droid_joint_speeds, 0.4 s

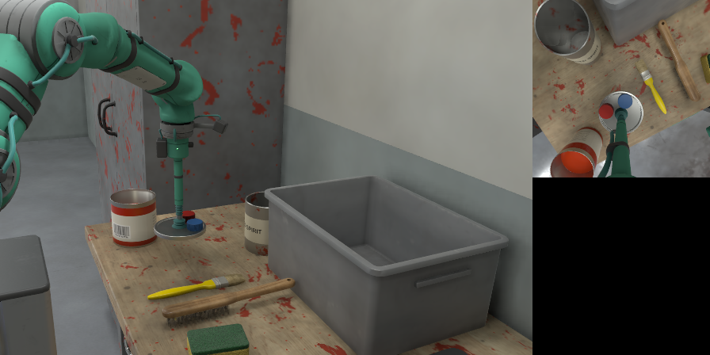R joints 46 15 20 77 -23 79 -140, 450 -409 990, 0 0 -100, -94 33 0, 0. Torso joints 528. Camera -597 -91 1468, 85 -43 -31, -44 -90 3

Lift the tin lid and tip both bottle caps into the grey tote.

[0.09, 0.01, -0.10, -0.10, -0.08, 0.23, 0.12, 1.00, 0.000]
